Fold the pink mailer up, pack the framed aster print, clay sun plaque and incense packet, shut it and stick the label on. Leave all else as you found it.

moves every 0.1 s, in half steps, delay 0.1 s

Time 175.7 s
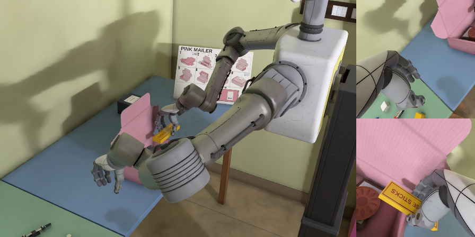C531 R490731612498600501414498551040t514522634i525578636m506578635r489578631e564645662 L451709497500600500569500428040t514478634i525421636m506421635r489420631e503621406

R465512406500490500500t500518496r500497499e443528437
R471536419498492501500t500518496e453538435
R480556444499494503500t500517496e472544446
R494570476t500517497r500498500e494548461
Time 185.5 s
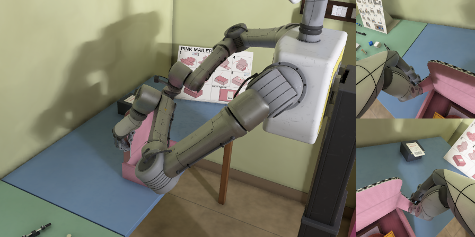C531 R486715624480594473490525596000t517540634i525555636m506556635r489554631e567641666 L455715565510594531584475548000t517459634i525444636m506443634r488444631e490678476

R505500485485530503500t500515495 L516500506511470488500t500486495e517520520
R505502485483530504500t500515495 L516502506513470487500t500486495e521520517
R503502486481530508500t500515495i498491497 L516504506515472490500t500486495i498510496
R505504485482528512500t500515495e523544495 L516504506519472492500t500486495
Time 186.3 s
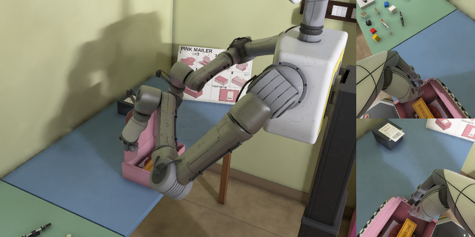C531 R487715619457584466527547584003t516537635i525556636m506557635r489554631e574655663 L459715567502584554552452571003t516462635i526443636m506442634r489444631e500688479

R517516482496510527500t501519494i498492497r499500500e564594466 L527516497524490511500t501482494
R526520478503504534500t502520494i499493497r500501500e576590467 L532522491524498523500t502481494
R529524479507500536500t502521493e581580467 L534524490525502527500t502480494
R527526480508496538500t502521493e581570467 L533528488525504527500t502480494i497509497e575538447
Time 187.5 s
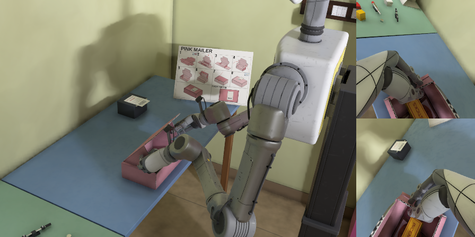C531 R499729613415547478500541591007t516534635i526556636m507559636r489555631e618697639 L472729561468547582575460553007t516465635i525443637m506440635r489442631e546708457

Rt503522493r500501500
Lt503479493r500499500
Rt503520494i498493498 Lt503482495i499508497
Rt503517495i498494498m500494498 Lt501492498i499503499m500502499r500500501
Rt503515496i498495498 Lt500501500i499500500m500499500r500501500e508502505
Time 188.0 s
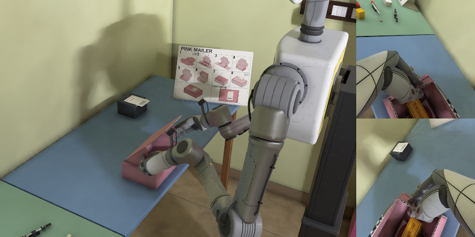C531 R499730613414546478498540592007t516535635i526557636m507559636r489556631e620698637 L473729561467545583576461552008t516465636i525443637m506440635r489442631e549708457

R500498493497496502500t503513496i499495498m500495498 Li499499500r500500499
Rt503512497i499495498 L505502504t500501500m500499500r500499499
R498498494t502511497 Li500499500m500498500r500498500
Ri499495499 Lt500502500i500498500m500497500r500497501
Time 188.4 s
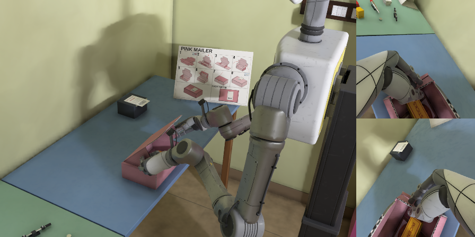C531 R499730612414545478498540592008t516535635i525558636m507560637r489556631e620698637 L473729561468544583576460551012t515468636i525441637m507439635r489442630e551709457

Rt502510498r500501500 Li500498499m500498500
Lr500498500
Rt502509498 Lt500500499
Rt503509498 Lt500499500i499500500
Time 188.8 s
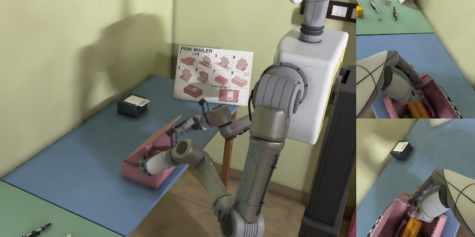C531 R499730612414545478497540591008t516535635i526558637m507560637r489557631e620698637 L473730562468544584576459551016t515469636i525438637m507436635r489439631e551709457

Rt503509498i499496498 Lt500499499i499497499m500498500r500497500
Rt503509498 Lt501497500i499496499m500499500
Rt503509498 L503500501t500499499i499493498m500497500r500495501
Rt503509498 Lt500498499i500496499
Rt503509498r500501500 Lt500501499i501497500m500495500r500495501
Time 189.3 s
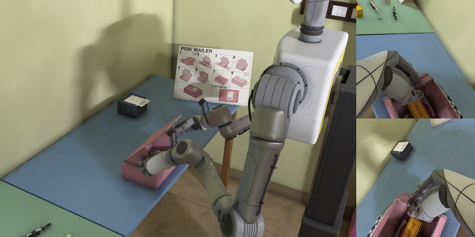C531 R499730612414545477497540591008t516535636i526558636m507560637r489557631e620698637 L474730562468544584576459550017t516467635i524433635m507434635r489435631e551709457

Rt503509498 L506498498m500496500
Rt503509498 L528496484i501500501m500497500
L555492467500502500500t500502500i500499501m500497500r500497500
L554486455502512506500t499505500i500496500m499495499r500494500e533484436
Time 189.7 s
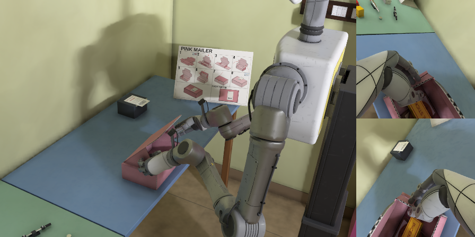C531 R499730612414545477497541591008t516535636i526558636m507560636r489558631e620698637 L476730561469545584576459550022t516468634i525430635m507428636r489431632e553709456

L532486451503522512500t499508500i500492499m499492499r500492500e504470414
L507490452504530514500t498510500i500489500m500492500r500490500
L493490459504532514500t498511500i500489500m501492500r500490500
L485490462503532515500t498511500i500490501m501491501r500489500
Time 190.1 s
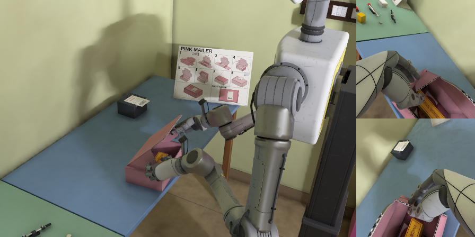C531 R499730612414545477496541591006t516536635i525557636m507560636r489558631e620698637 L484727551478542588585464538038t514476634i525422635m506420635r489422632e556703440

L484490465504534517500t498511500i500490500m500490500r500489499
L485490469503532519500t498511500i500490500m500489500r500489499
L485492476501528521500t498511500i500489500m500489500r500489500
L486496485501526523500t499509500i500492500m500492500r500492500
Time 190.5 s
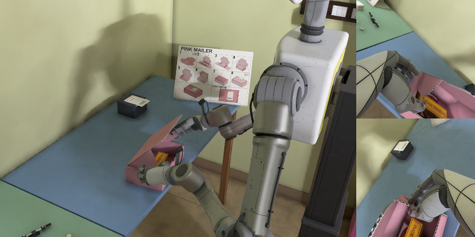C531 R499730612414545477496541591006t516536635i525556636m507560636r489558631e620698637 L482725544495538592596475515065t512489634i525408636m507408635r489408631e549694425

L487496494501524528500
L487498501501520531500
L487500506499518532500
L488502508499516532500
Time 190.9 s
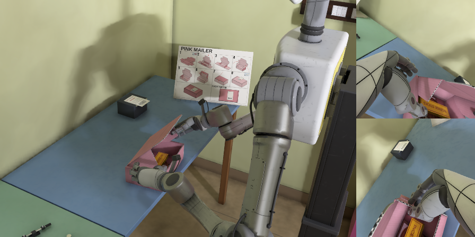C531 R499730612414545477496541591006t516536635i525557636m507560636r489558631e620698637 L478725543504539592600495498081t511498634i525401636m507400635r489400631e550694425

L488504510499514532500
L489504512497514533500
L490502514497514533500
L489502512499514532500e523530557
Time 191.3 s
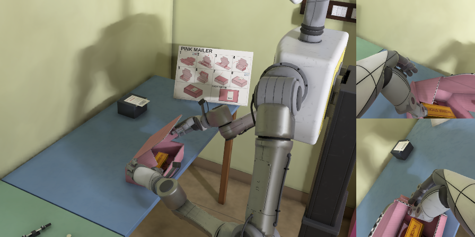C531 R499730612414545477496541591006t516536635i525556636m507560636r489558631e620698637 L476726545505541591597520485082t511499634i525401636m507400635r489400631e556700434

L489502512499514532500
L489502512499514532500
L489502512499514532500
L487504513499514532500
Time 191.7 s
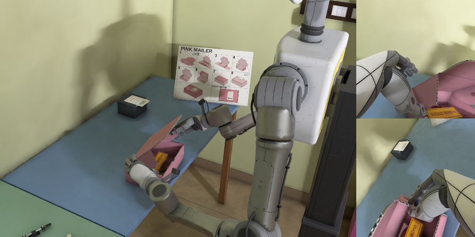C531 R499730612414545477496541591006t516536635i525556636m507560636r489558631e620698637 L473726548505544590587542475082t511499634i525401636m507400635r489400631e559706445

L487502513497516533500
L489502512497516533500
L489502512499514532500
L493500507500508522500
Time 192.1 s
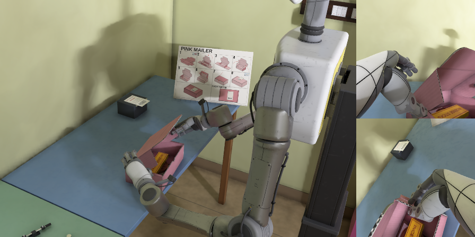C531 R499730612414545477496541591006t516536635i525556636m507560636r489558631e620698637 L470727551504546589571561465082t511499634i525401636m507400635r489400631e555708453

hold
hold
hold
hold
L503498501
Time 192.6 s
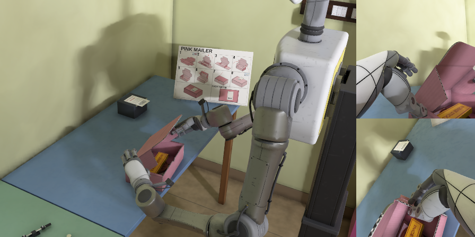C531 R499730612414545477496541591006t516536635i525556636m507560636r489558631e620698637 L469728552502547588563568462082t511499634i525401636m507400635r489400631e554709455

hold
L504498500
hold
hold
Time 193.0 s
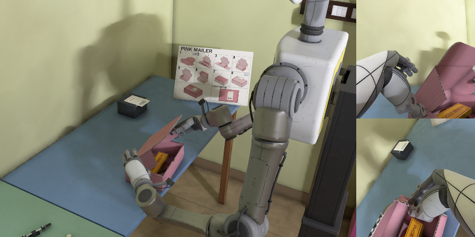C531 R499730612414545477496541591006t516536635i525556636m507560636r489558631e620698637 L469728552503547588563568462082t511499634i525401636m507400635r489400631e554709455

hold
L514504510500494500500
L526510521500488500500
L528510525500486500500
L524508525500488500500
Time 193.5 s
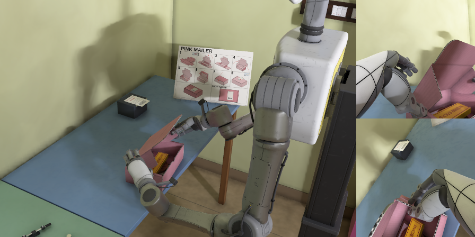C531 R499730612414545477496541591006t516536635i525556636m507560636r489558631e620698637 L471729553500547588564567464082t511499634i525401636m507400635r489400631e558710458

L516508525500490500500
L510506522
L504506521
Rt502506499i500499500m499496499r500501500 L501506521
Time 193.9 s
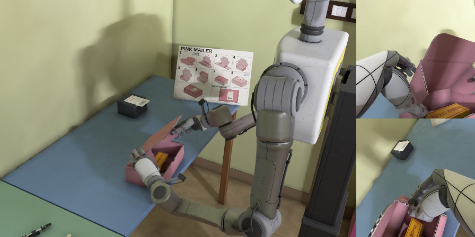C531 R499730612414545477496541591006t516536635i525556636m507560636r489558631e620698637 L475731559493547588567568470082t511498634i525401636m507400635r489400631e565711464

Rt501502500m500499500r500501500 L500506519
Rt500499500i500501500m500501500e508508487 L499504517
R501500497 L499508510
R502498496t500502500i500499500m500499500r500499500e509512480 L501512502
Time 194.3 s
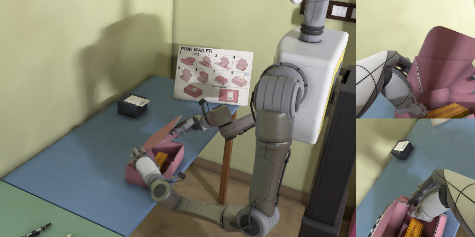C531 R499730612414545476496541591008t516535636i525557636m507560637r489559631e621698636 L475732564493547588567568470082t511498634i525401636m507400635r489400631e564712468

Rt500501500i500499500m500499500r500499500e511512476 L501508497500498500500e506500513
Rt500499500i500501500m500501500r500501500 Le507500510
R501500497t499495499i500507499m500505499r500505500e504506488 Lt500502499
Rt500496498i500511499m499507498r500506500 L501502497
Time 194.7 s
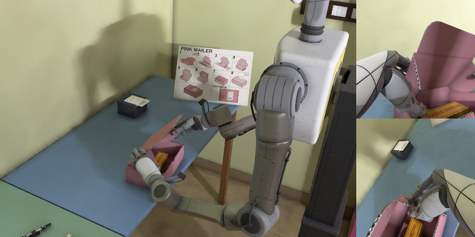C531 R499730611414545476496541591009t516534636i526558636m507561637r489559631e623700633 L475734565492547588568567470079t511496634i525401636m507400635r489400631e565712470

Rt500500499i499508499 Lt500503499
Rt500503500i499502500m499502499 Lt499504499
Rt500502500i500501500r500503500e503504493 Lt499505499
R502498496t500499500i500502501m500502501r500505500e506508484 Lt499506499
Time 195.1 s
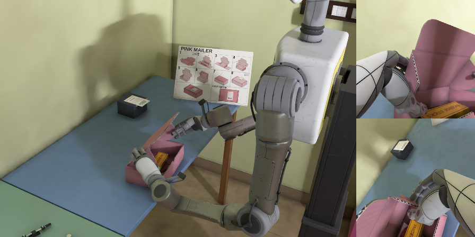C531 R499730611414545476496541591019t516533634i525567635m506568635r489565631e623701632 L474734565492547588568567470078t511495634i525400635m507400635r489400631e565712470

Ri500503500e507510481 Lt499507499
R507496496m500501500e514512477
R539492487e548518452 Lt499508499
R571484480504496500500t500499500i500501500m500501500r500501500e584518431 Lt499508499
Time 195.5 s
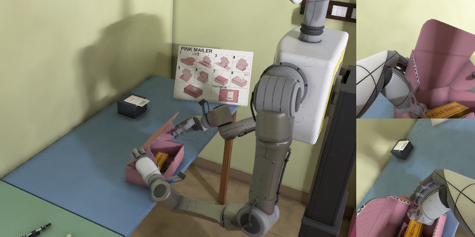C531 R500730611414545476496541591021t515532634i525569635m506569636r489570631e625703627 L474734565492547588568567470078t511495634i525400635m507400635r489400631e565712470

R571470495512488497500t499496500i500504500m500505500r500504500e579506453 Lt499508499
R549458513519480492500t499493500i500508500m500508500r500508500e549486506 Lt499509499
R526456526524478489500t498490500i500510500m500510500r500510500e520472554
R513456532525476491500t498489499i500511500m500510500r500511500e504464576 Lt499508499
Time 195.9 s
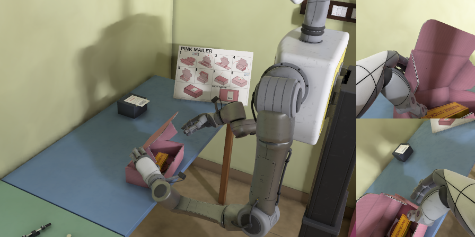C531 R513724610418550472489534593029t515528634i525573635m506574635r489574631e640704620 L475733564492547588568567470081t511497634i525400635m507400635r489400631e565712470

R512454533525474491500t498489499i500511500m500511500r500511500e501458583
R512454530524476489500t498489500i500511500m500511500r500511500e497454580
R507454522524476489500t498489500i500510500m500511500r500511500e488452574 Lt500499500i500502500m500501500r500503500
R499456513525476491500t498489500i500510500m500511500r500510500e480456568 Lt500498500r500506500
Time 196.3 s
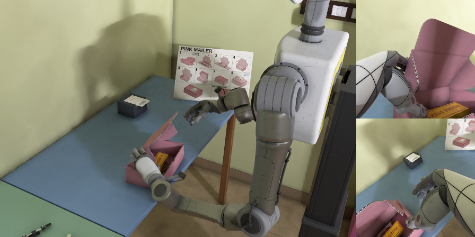C531 R516715617427561469474517595057t513514634i525588635m506588635r489588631e641695637 L475733565492547588568567470083t510500634i525400635m507400635r489400631e565712469

R489460502525474491500t499492500i500508500m500508500r500508500 Lt500498500
R482462495524474489500
R477462486524476489500 Li500501500r500501500
R472462482524476489500
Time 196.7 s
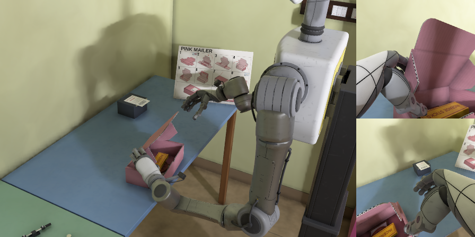C531 R515707619438572468457503590079t511503634i525599635m506599635r489599631e634686650 L475734565492547588568567470080t511497634i525400635m507401635r489404631e565712470

R471462478524474489500 Lt499502500
R471462478524476489500e430466536
R471462478524476489500e428464532
R471462478524474489500e429464530
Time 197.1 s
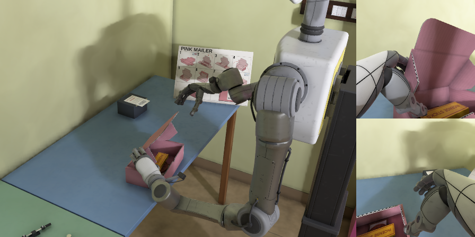C531 R509699615450582472441491580080t511503634i525599635m506599635r489600631e620680658 L475734565492547588568567470081t511497634i525400635m507401635r489404631e565712470

R471462478524474489500e429464527 Lt499500500
R471462478524476489500e429462522 Lt500499500i500502501m500501500
R470466476524476489500
R468470473524476489500
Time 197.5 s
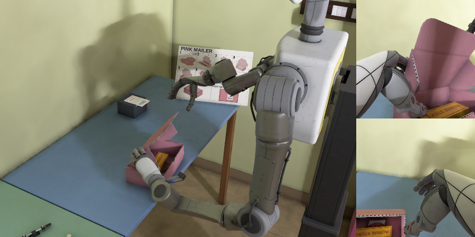C531 R503692611461590480426482565080t511503634i525599635m506599635r489600631e604673663 L475734565492547588568567470080t511497634i525400635m507401635r489404631e565712470

R463480465522476490500
R456494457522474490500
R447510448524474489500e410480479
R441522438524476489500e406484468
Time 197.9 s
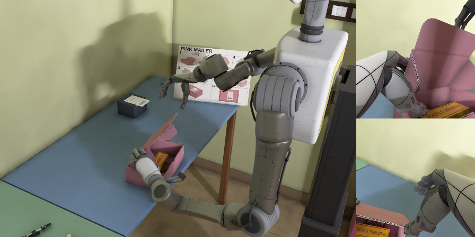C531 R495688604471595490414479546080t511503634i525599635m506599635r489600631e588667663 L474734565492547588567568470079t511496634i525400636m507402635r489404631e565712470

R436526434525476491500e406488458
R441526438522478493500e418488458
R467516460513486494500e452492474
hold
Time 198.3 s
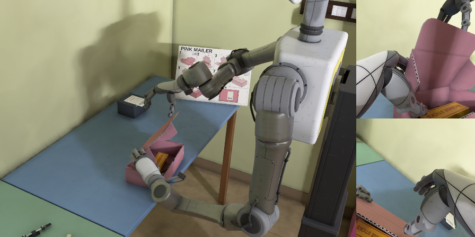C531 R482694592479598504406479526080t511503634i525599635m506599635r489600631e568664655 L474734565492547588567567470079t511496634i525400636m507402635r489404631e565712470

hold
R503498501
R502500499
R513514494498500497500
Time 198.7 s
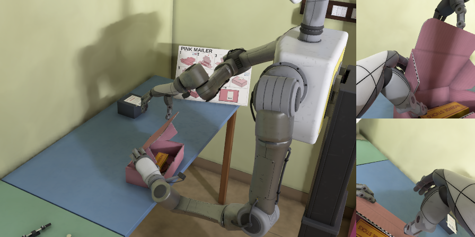C531 R481695590480598505405479524080t511503634i525599635m506599635r489600631e566663653 L474734565492547588567567470078t511496635i525400636m507402635r489404631e565712470

R527526490497500492500
R532532487497500492500
R532532487498500494500 Lm500499500r500496500
R532534487500500496500 Lt500503499i500499499m500498500r500495500
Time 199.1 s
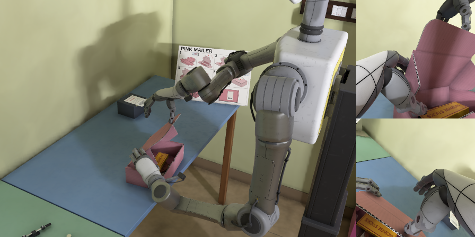C531 R485700588484599504404484524079t511504634i525599635m506599635r489600631e568666653 L474734564492547588568567470077t511495635i525402636m507402635r489404631e565712470

R530532488500500496500 Lt499504499
R519520492t500498499 Lt499505499
R508508497499500498500t499496499 Li500499500
Lt499505499
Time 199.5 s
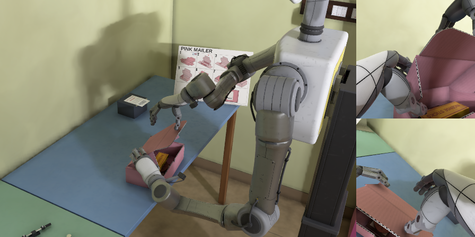C531 R490706586487599503404487524077t511506634i525599635m506599635r489600631e571670652 L475734564492547588568567470079t511496634i525401635m507400635r489400631e565712470

R502502499t499494500 Lt499506499
R502498499 L502498499
Rt499493499 Lt499506499
Rt499494499 L501500497
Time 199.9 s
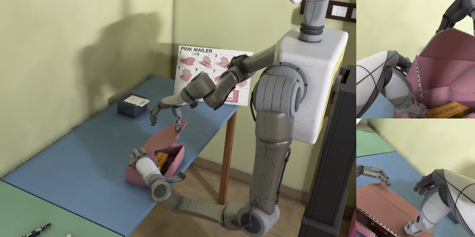C531 R491706586488599503404488524078t511505634i525599635m506599635r489600631e571670652 L475734565492547588568567470081t511497634i525400635m507400635r489400631e565712470

Rt499494499 Lt499505499
hold
R506512498501500497500 L500502496
R520544494497500488500t499494500 L500504493
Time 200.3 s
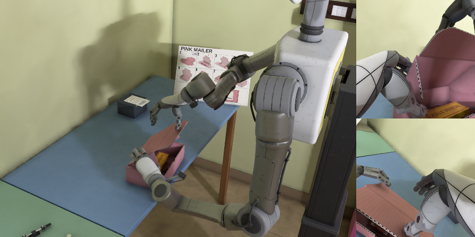C531 R491706586488599503404488524079t511504634i525599635m506599635r489600631e571670652 L475733565492547588568567470081t511498634i525400635m507400635r489400631e565712470

R528570492496500483500 L499506491
R520570494499500487500e515520493
R508554497t499495499e511514495 L498504494501502502500
R500542500502500506500e516516495
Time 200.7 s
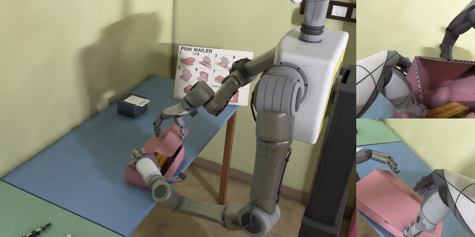C531 R495718585498600501403498524083t510499634i525599635m506599635r489600631e573674650 L475734564492547588568567470081t511498634i525400635m507400635r489400631e565712470

R498534501503500515500t500501500i500497500m500498500r500497500
R499524503504500521500t501506501i500496500m500496500r500496500
R499516503505500523500t501507501i500499500m500499500r500495500
R501516502506500524500t501506500m500501500r500496500
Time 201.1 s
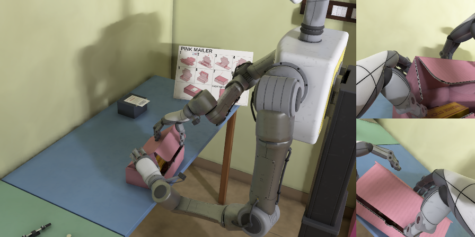C531 R494724585488599503404487524080t510501634i525598635m506597635r489597631e577677649 L475734564492547588568567470081t511498634i525400635m507400635r489400631e565712470

R501514502506500520500t500503500i500497500m500499500r500495500
R498504501502500503500t499501500
R497496499498500489500i500498500m500499500r500499500
R499492498496500483500i500501500m500501500r500501500
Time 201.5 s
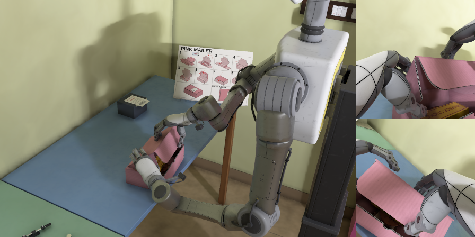C531 R494725586479598506405478523077t511504634i525597635m507597635r489592631e581680648 L475734564492547588568567470082t511498634i525400635m507400635r489400631e565712470

R499490498495500482500r500502500
R499490498496500483500t500501500i500501500m500501500r500502500e474480505
R499488498495500482500e473478506
R496484498495500477500t500501500i500501500m500501500r500502500e469474503
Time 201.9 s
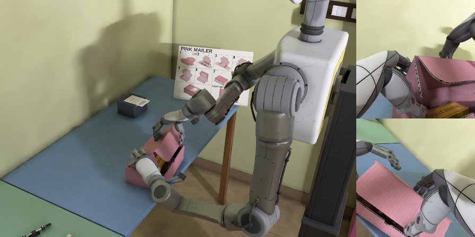C531 R494723586493600502403493524082t511501633i525600635m506600635r489595631e577677649 L475734564492547588568567470082t511498634i525400635m507400635r489400631e565712470

R494480499494500473500t500499500i500502500m500502500r500503500e462470501 Lt499504499
R492478498493500471500t499497500i500504500m500505500r500507500e461468502
R493480500494500476500t499497500r500508500 Lt500503499
R497488499496500486500i500501501m500502500
